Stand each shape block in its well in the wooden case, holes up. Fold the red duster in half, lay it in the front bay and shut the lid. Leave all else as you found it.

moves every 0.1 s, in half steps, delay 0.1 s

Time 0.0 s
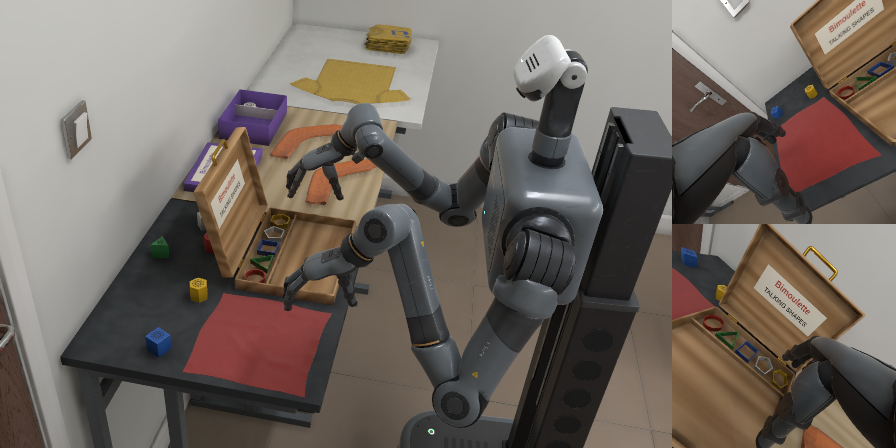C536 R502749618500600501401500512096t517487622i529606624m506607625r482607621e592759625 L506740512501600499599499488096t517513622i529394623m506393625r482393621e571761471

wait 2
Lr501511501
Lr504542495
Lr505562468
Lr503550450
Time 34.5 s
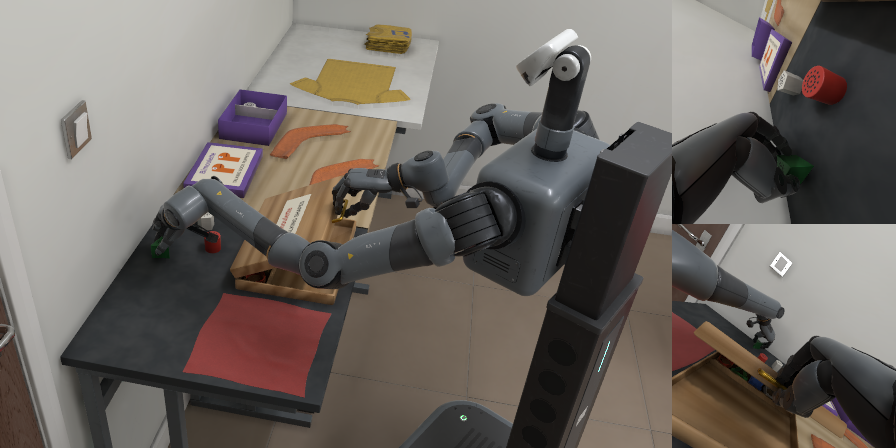C536 R518742591456589509413455518002t517535624i524553625m506554624r487541565e612718657 L411774595450587501499500400024t517478624i525434625m506443626r487460565e508731525

L500474500t501487498i500505499m500507497r500500497
Rt500501500 L500480500t501488498r500500497
Li500506499r500500497
Lr500500497
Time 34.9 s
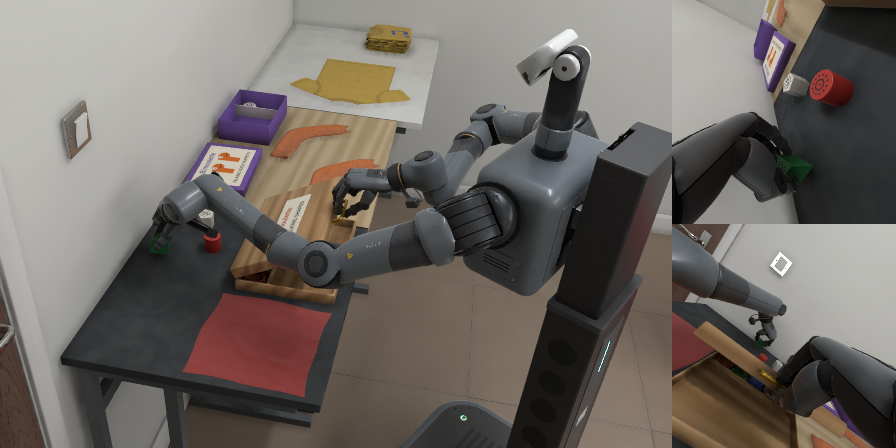C536 R518742591456589509413455518002t517535624i524553625m506554624r487541565e612718657 L411771595450587501499500400023t517477624i525434625m506442625r487460561e508730525

hold
L502498496r500499498
L506490482500494500500
L507482463500486498500
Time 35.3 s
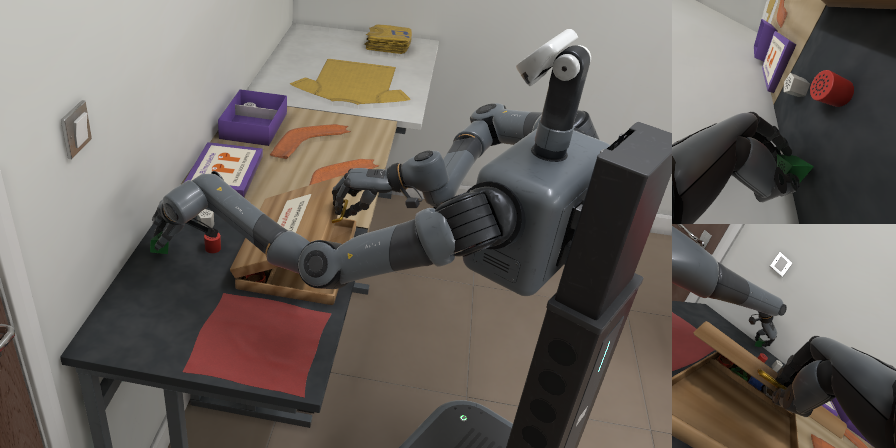C536 R518742591456589509413455518002t517535624i524553625m506554624r487541565e612718657 L412770594450587500500500400023t517477624i525434625m506442625r487459558e508731523

L513484439500480496500r500499499
L517492419500478496500
L520500409500476496500t500486497r500499499
L520500407501476494500t501484496i499507497m500508496
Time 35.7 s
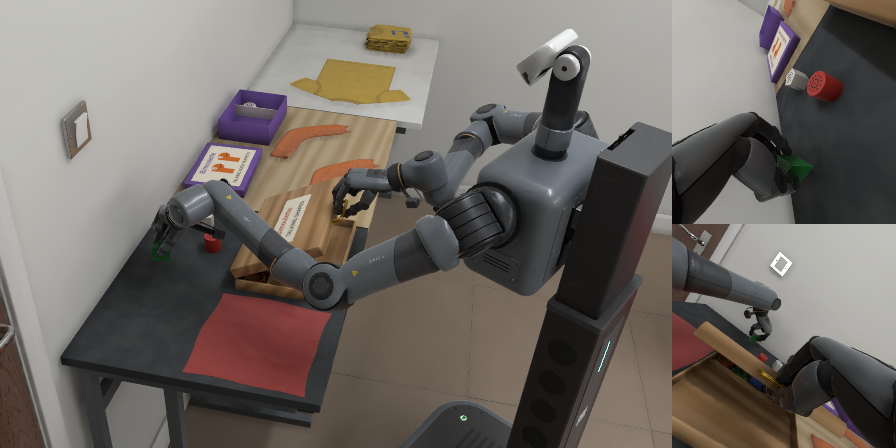C536 R518742591456589509413455518002t517535624i524553625m506554624r487541565e612718657 L415768579452588493515500401023t517477624i525434625m506442625r486458557e512739509

L520500407501476494500t501483496i499508498m500509496
L518500407500476496500e533526447
L518500409500478496500e532524451
L518502413500478496500
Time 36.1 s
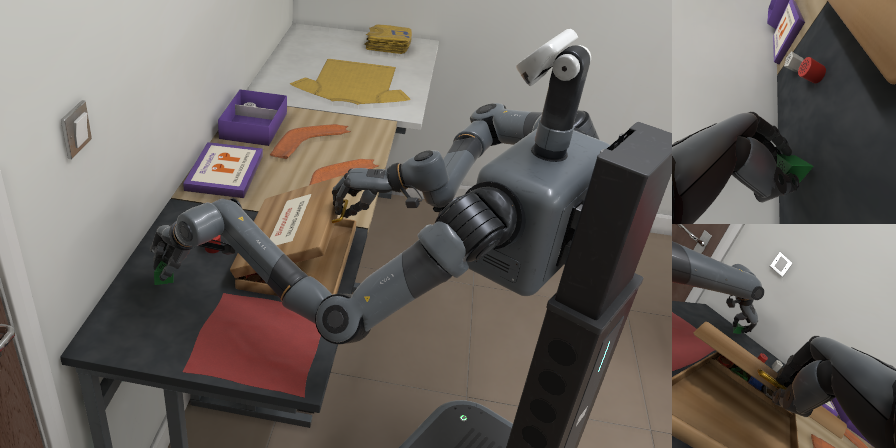C536 R518742591456589509413455518002t517535624i524553625m506554624r487541565e612718657 L419768561457589486531500405022t517477624i525434625m506442625r486457556e518744499

L514508429500480496500
L511514449500482496500
L506518472498488498500t501486497i500507498m500507497
L503520490t500488497i500506498m500506497
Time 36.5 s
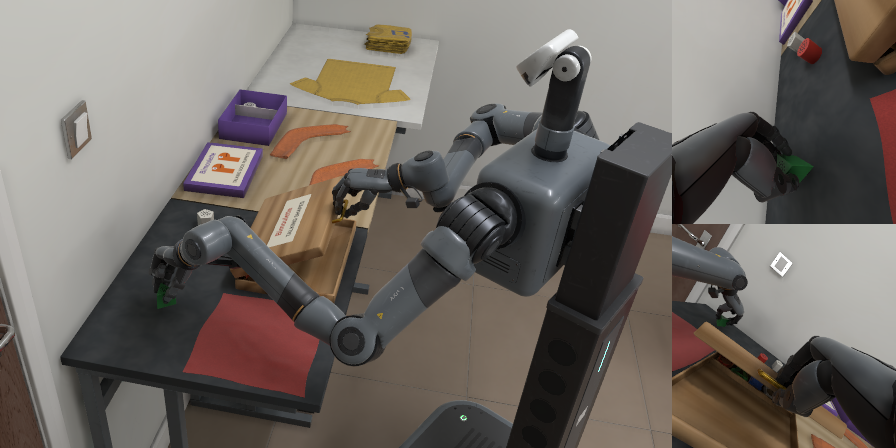C536 R518742591456589509413455518002t517535624i524553625m506554624r487541565e612718657 L422770544462591480546500411022t517477624i525434625m506442625r486457556e524748491

L500520498500498500500
L500518500
L500512500
hold
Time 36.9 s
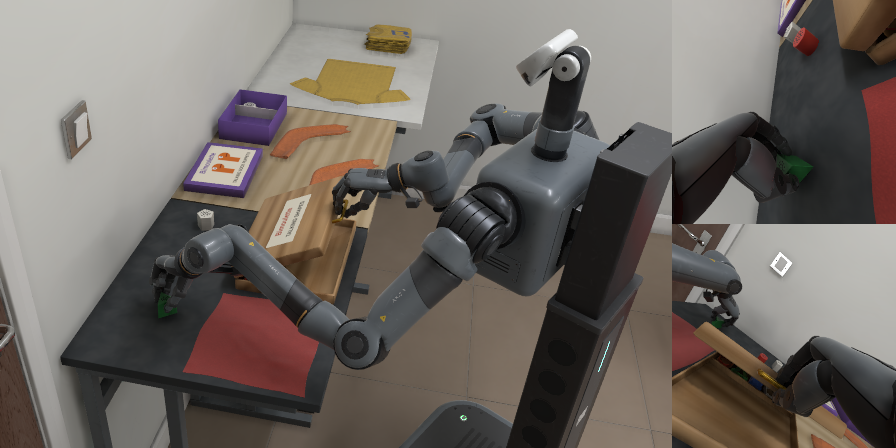C536 R518742591456589509413455518002t517535624i524553625m506554624r487541565e612718657 L422774544463591480547500412023t516477623i525434625m506442625r486457556e525749491

hold
Lt501491498i500504499m500505498
Lt500497500i500501500m500502500
Lt500501500i500499500m500499500
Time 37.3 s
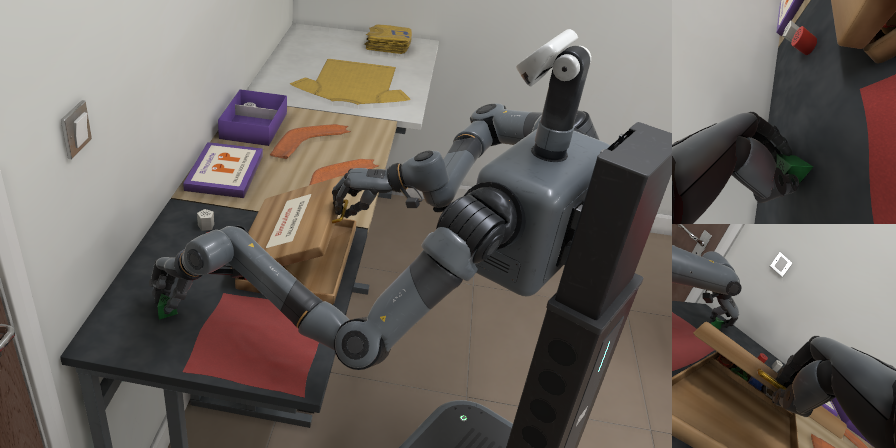C536 R518742591456589509413455518002t517535624i524553625m506554624r487541565e612718657 L422774544463591480547500412023t516477623i525434625m506442625r486457556e525749491

Lt500501500i500499500m500499500
Lt500502500i500498500m500498499
Lt500502500i500498500m500498500
Lt500505500i501494500m500493500r500501502
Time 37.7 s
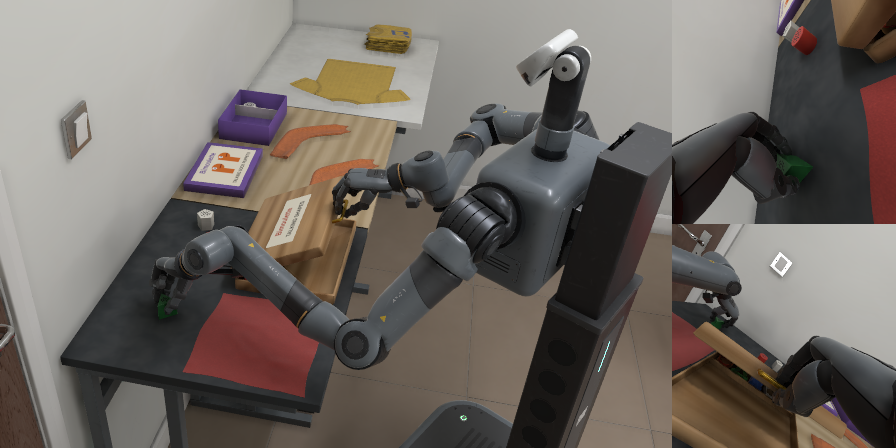C536 R518742591456589509413455518002t517535624i524553625m506554624r487541565e612718657 L422774544463591480547500412027t516479624i525432625m506440625r486457556e525749491

Lt501505500i501491500m500484499r500501505
Lt501502500i501495500m500487499r500502506
Lt500498500m500493499r500502506
L502496500t500499500i500499500m500497500r500501505
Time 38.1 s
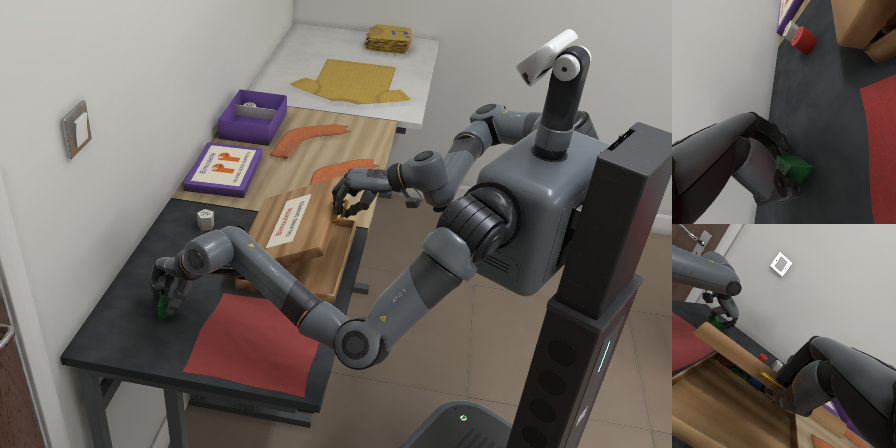C536 R518742591456589509413455518002t517535624i524553625m506554624r487541565e612718657 L422774544463591480547500412042t517484624i526425625m506426625r487459561e525749491

L502480500t500502500i500497500m500497500
L500462502t500502500i500498500r500500502
L501458510502506496500t500507500i501494500m500493500
L506464521503512490500t500507500i501493500m500493500
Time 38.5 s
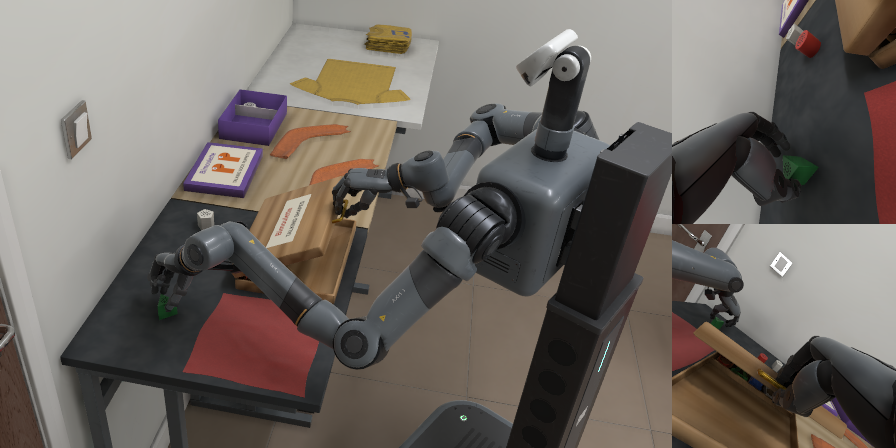C536 R518742591456589509413455518002t517535624i524553625m506554624r487541565e612718657 L422769545463591480547500412045t517484624i526422625m506422625r487460566e523747491

Rm500501500 L516474550505516486500
L523482578507520485500
L526490593508522483500
L528494595506522482500
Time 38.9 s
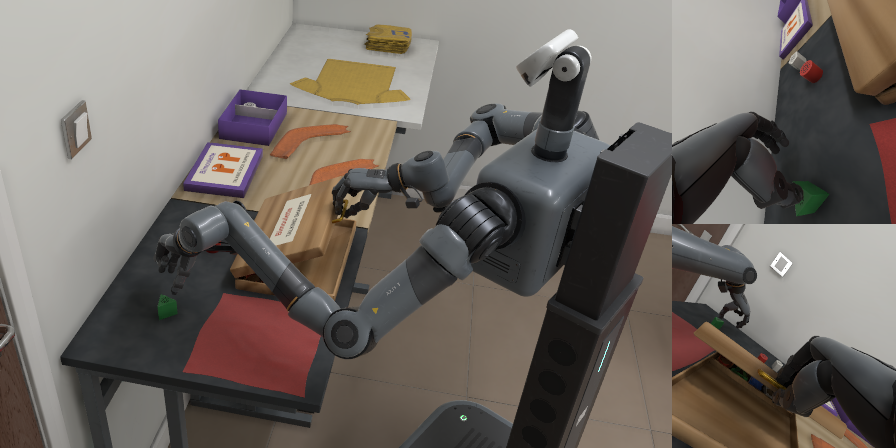C536 R518742591456589509413455518003t517535624i524553625m506554624r487541565e612718657 L426764558470595489535500406058t517490624i527416625m506416625r487460566e518744497

L530496597506522482500
L528494597506522482500
L527492599506522480500
L528492597504522480500
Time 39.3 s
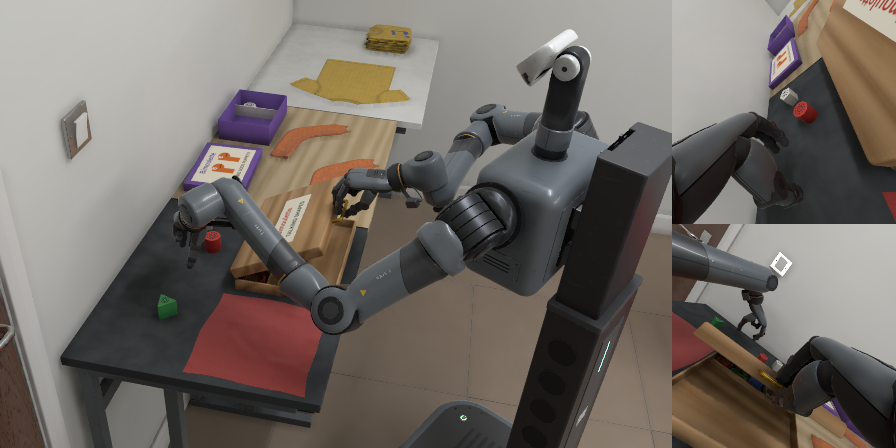C536 R518742591456589509413455518003t517535624i524553625m506555624r487541565e612718657 L432764576481598496520499402058t517491624i527416625m506416625r487460566e513740507

L526496593504522482500
L523502582501520484500
L517508560501516486500
L509512533501512490500
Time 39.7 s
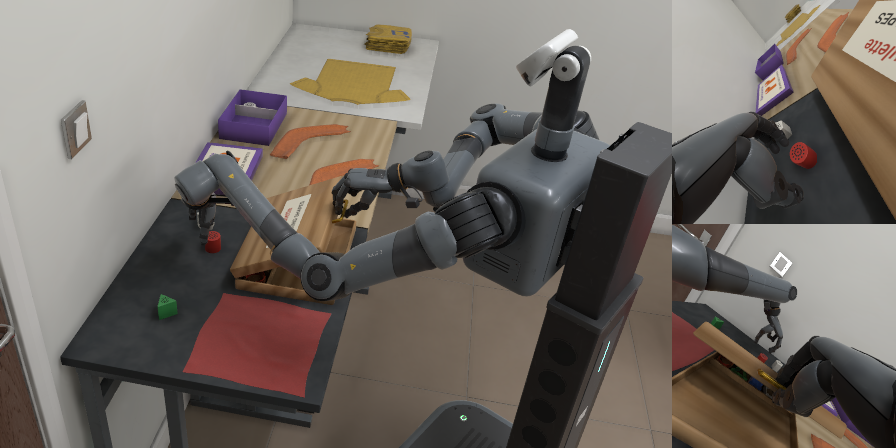C536 R518742591456589509413455518003t517535624i524553625m506555624r487541565e612718657 L439763599496600499502499400058t517491624i527416625m506416625r487460566e508731525

L505510512501508494500
L502502502
hold
hold
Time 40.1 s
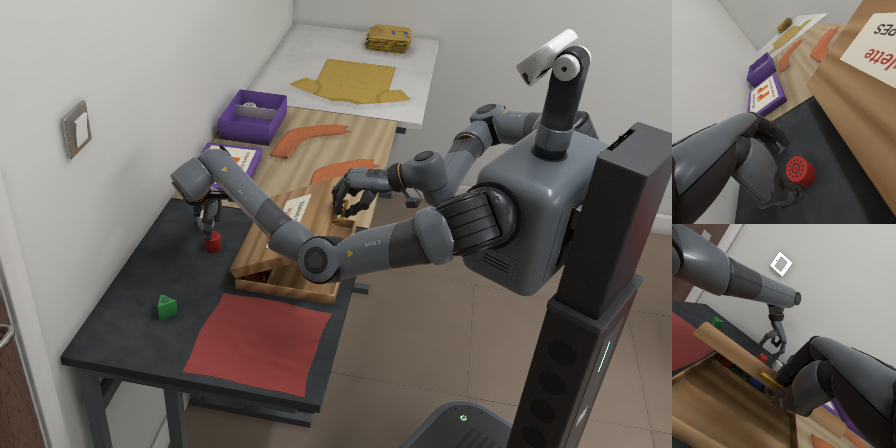C536 R518742591456589509413455518003t517535624i524553625m506555624r487541565e612718657 L440765601500600500497500400058t517491624i527416625m506416625r487460566e508729528

L498518500
L500536502t500497500i500503500m500503500
L502542502t500495500i500501500m500502500
L500534502t501490500i500504500m500504500r500499498
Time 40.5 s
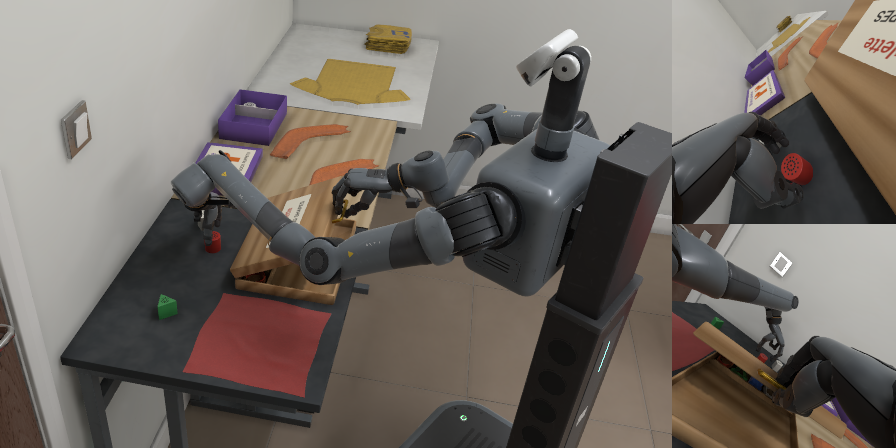C536 R518742591456589509413455518003t517535624i524553624m506555624r487541565e612718657 L440771602500600500498500400054t517488624i527417625m506418625r487460566e509730528

L500520500t500498500i500501500m500501500r500500501
Lt500502500i500501500r500500501
hold
Lt500498500i500503500m500503500
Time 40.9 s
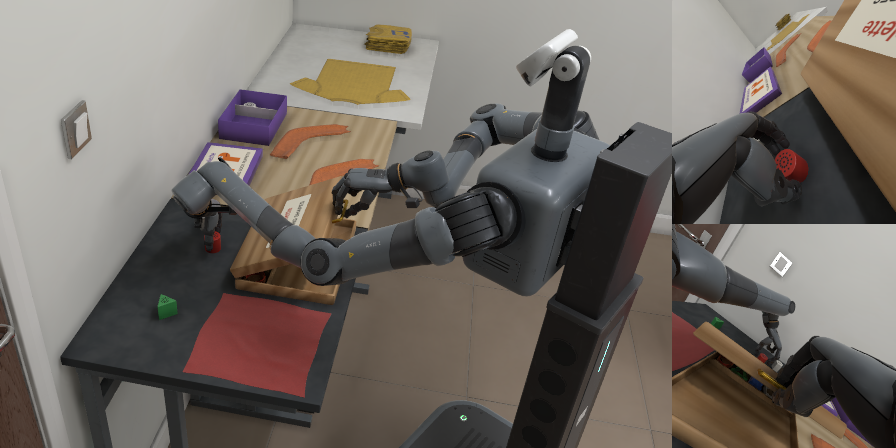C536 R518742591456589509413455518003t517535624i524553625m506555624r487541565e612718657 L440774602500600500498500400051t517486624i527419625m506419625r487460567e509731528

Lt500495500i500505500m500505500
Li500505500m500505500
Lt500496500i500505500m500505500
Lt500496500i499505500m500505500
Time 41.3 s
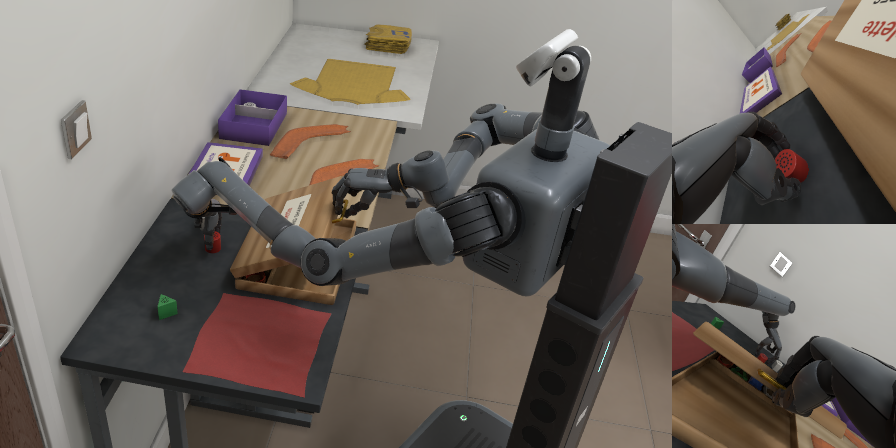C536 R518742591456589509413455518003t517535624i524553624m506555624r487541565e612718657 L440774602500600500498500400042t517482624i526424625m506424625r487460567e509731528

Li499505500m500505500
Lt500496500i499505500m500505500
Lt500501500i500501500m500505500
Lm500505500
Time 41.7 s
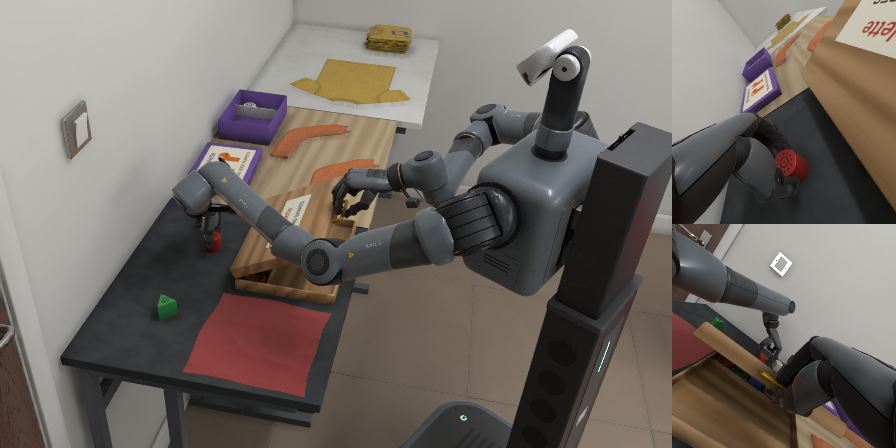C536 R518742591456589509413455518003t517535624i524553625m506555624r487541565e612718657 L440773602500600500498500400035t517480624i526428625m506430625r487460567e509731528

Lt501493499i500504499m500502499r500500499
Lt501486497i499507498m500503498r500500497
Lt501489498i500505499m500502499
L500498500t501489498i500506499m500503499r500500497
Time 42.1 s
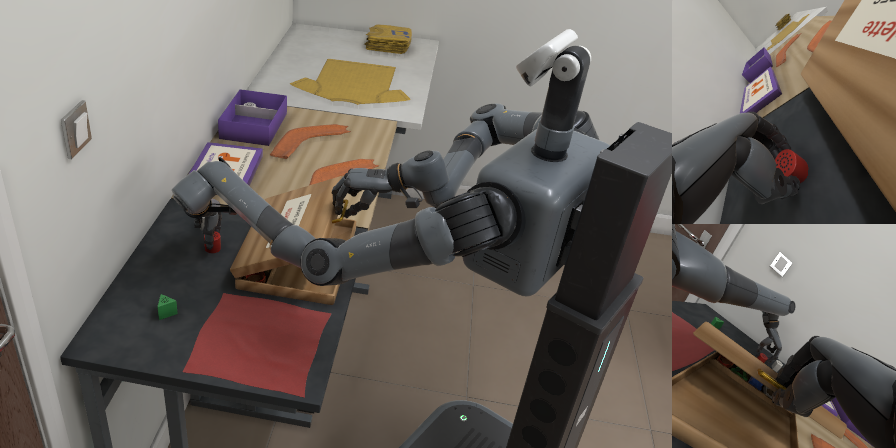C536 R518742591456589509413455518003t517535624i524553624m506555624r487541565e612718657 L440774602500600500498500400033t517479623i526429625m506431624r487460564e509731528

L500486500t501489498m500504498r500500497
L500476500r500500497
L500480500r500500497
Lm500504499r500500497
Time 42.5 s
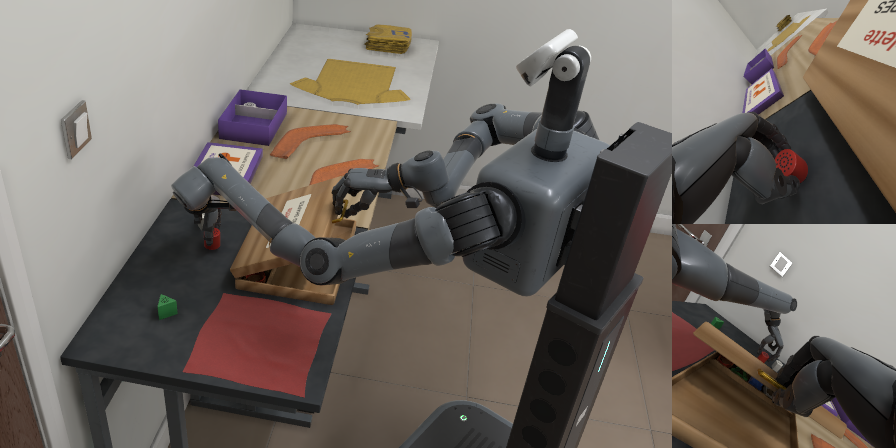C536 R518742591456589509413455518003t517535624i524553625m506555624r487541565e612718657 L440770602500600500498500400033t517479623i526429625m506431624r487460561e509730528

hold
Lr500499498
L500498498500498500500
L497492486500490500500
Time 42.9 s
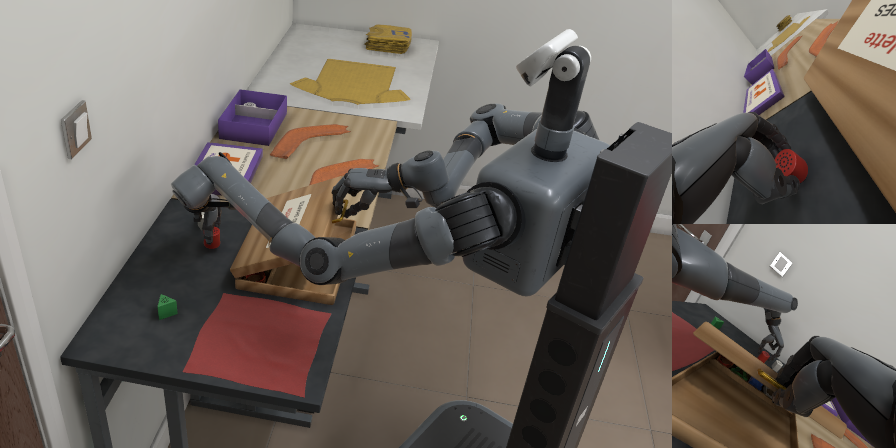C536 R518742591456589509413455518003t517535624i524553625m506555624r487541565e612718657 L440770602500600500498500400033t517479623i526429625m506431624r487459558e508730528

L489486471502482500500i499507499r500499499
L475486446502478498500
L463490424500476498500
L453494416500474500500
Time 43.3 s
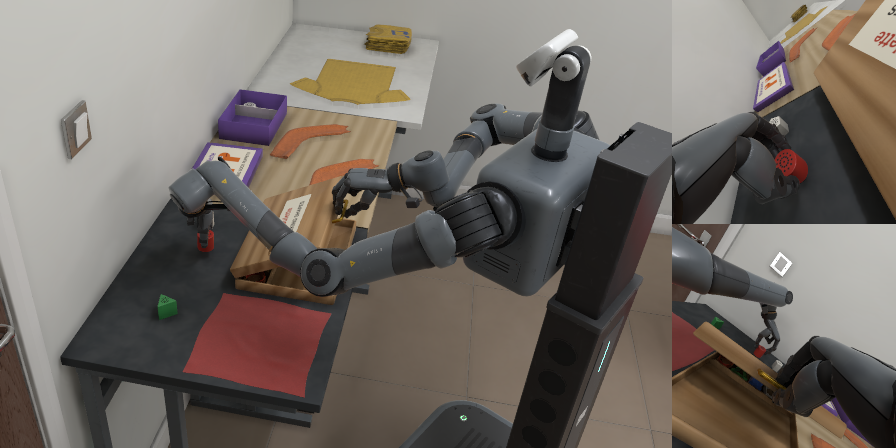C536 R518742591456589509413455518003t517535624i524553625m506555624r487541565e612718657 L434767591500600501514500401033t517479623i526429625m506431624r487458557e509733520

L449496415500474500500
L447496417500474500500
L443496419502474500500
L441496418502474500500
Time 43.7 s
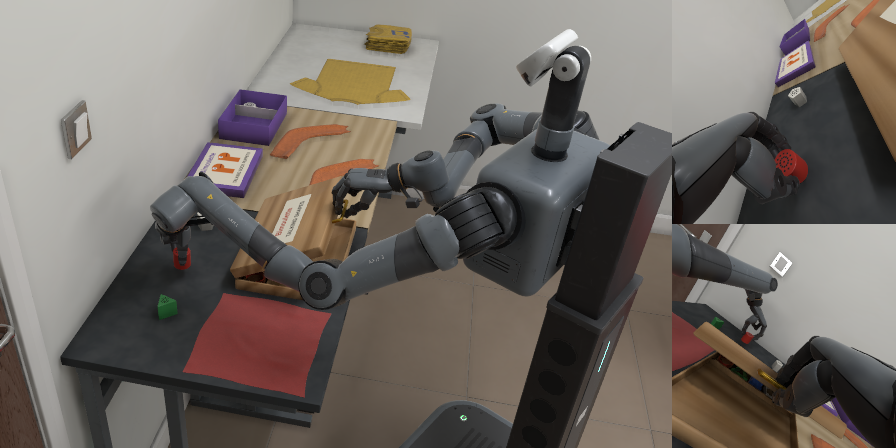C536 R518742591456589509413455518003t517535624i524553625m506555624r487541565e612718657 L424767575500600501531501405033t517479623i526429625m506431624r487458557e508733514

L443496417500474500500
L449496415500474500500
L456496412500474500500
L462498408500474500500
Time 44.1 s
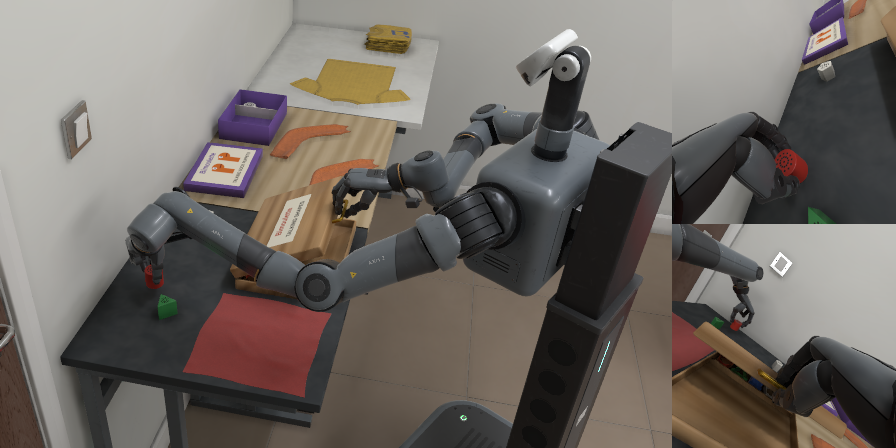C536 R518742591456589509413455518003t517535624i524553624m506555624r487541565e612718657 L412766556501600502549502413033t517479623i526429625m506431624r487458557e506729509

L470502405500476500500
L476506406500476500500
L482508408500476500500
L489512425500478500500
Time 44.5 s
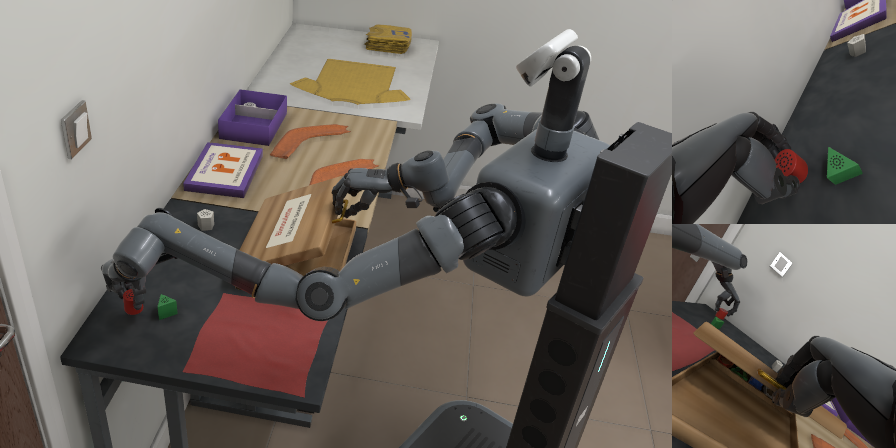C536 R518742591456589509413455518003t517535624i524553624m506555624r487541565e612718657 L405767533501600503567502426033t517479623i526429625m506431624r487458557e506728499

L493516445498480500500
L495518469498486500500
L499518488500492500500
L500520498
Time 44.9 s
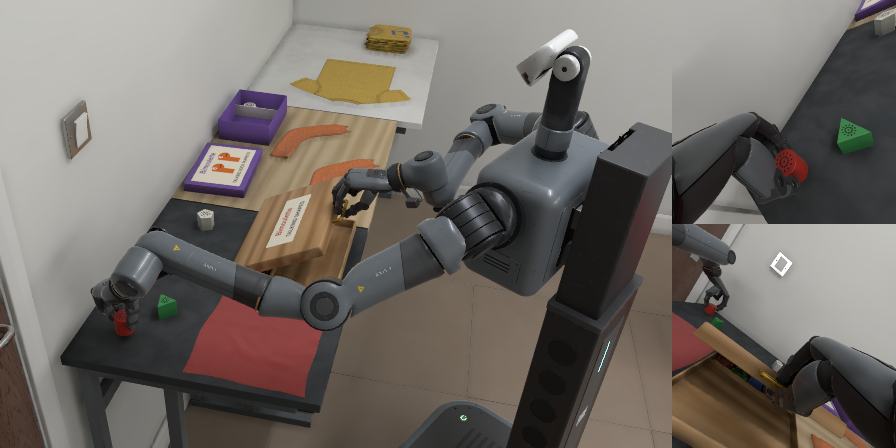C536 R518742591456589509413455518003t517535624i524553624m506555624r487541565e612718657 L404771525501600502575501433033t517479623i526429625m506431624r487458557e508730496

L500518502
L502512502
hold
hold
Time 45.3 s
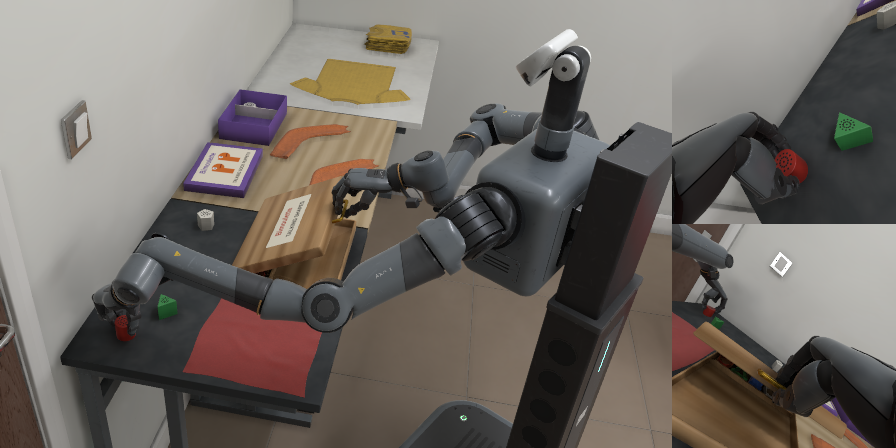C536 R518742591456589509413455518003t517535624i524553625m506555624r487541565e612718657 L404773525500600502575501434033t516479623i526429625m506431624r487458557e508731497

L500500500t501492499i500505499m500503499r500499500
Lt500497500i500502500m500501500r500499500
Lt500501500i500499500m500499500r500501500
Lt500501500r500501500
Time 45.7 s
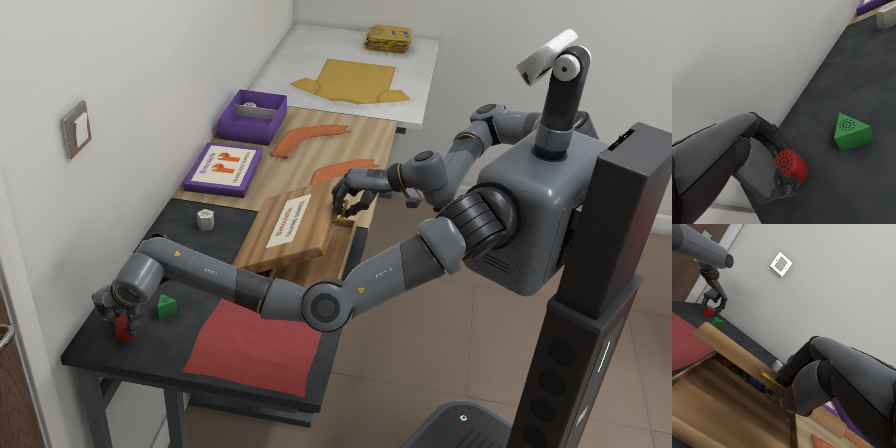C536 R518742591456589509413455518003t517535624i524553625m506555624r487541565e612718657 L404774525500600502575501434036t516481623i526427625m506429624r487458557e508731497

Lt500502500i500498500m500498500
Lt500502500i500497500m500497500
Lt500504500i501494500m500494500r500500502
Li500496500r500501505
Lt501502500r500501505
Lr500501506
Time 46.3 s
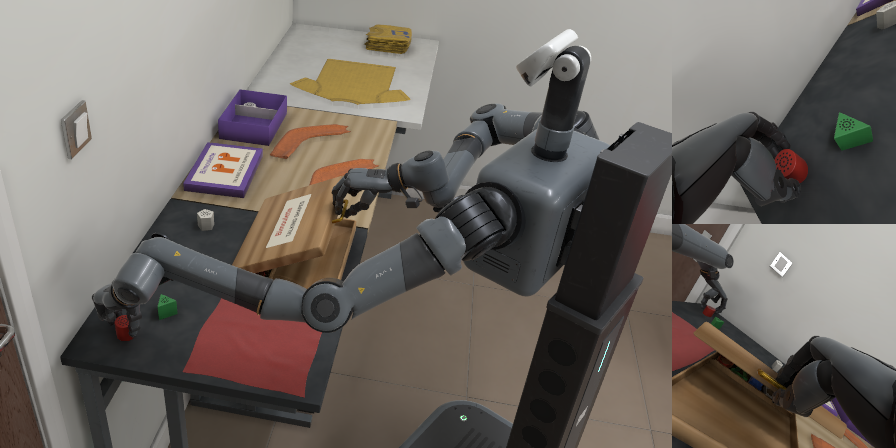C536 R518742591456589509413455518003t517535624i524553625m506555624r487541565e612718657 L404774525500600502575501434045t516484624i526422625m506423624r487459560e508731497

L500496500m500499500r500501505
L500478500m500499500
L502460502500502500500t500502500i500498499m500497500
L506460519502508502500t500508500i501492500m500492500
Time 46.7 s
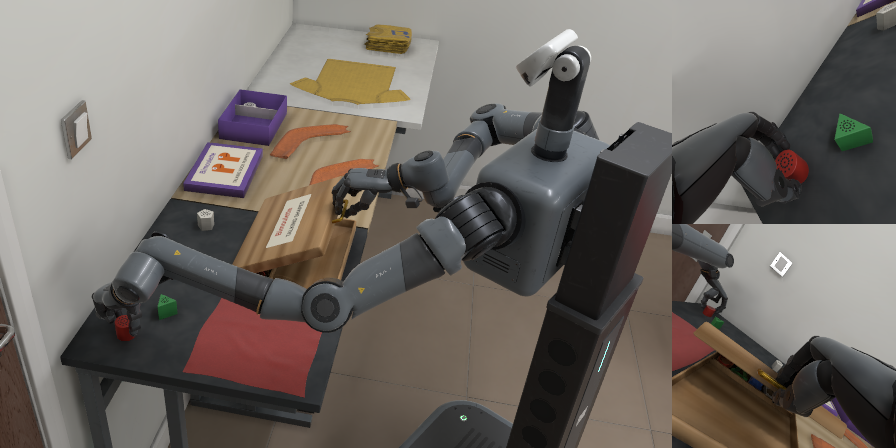C536 R518742591456589509413455518003t517535624i524553624m506555624r487541565e612718657 L404771525500600502575501433046t517484623i526422625m506422624r487460566e508730496

L513468539502514502500m500492500
L522480568502516502500
L528488591504518502500r500500501
L531494599504518502500
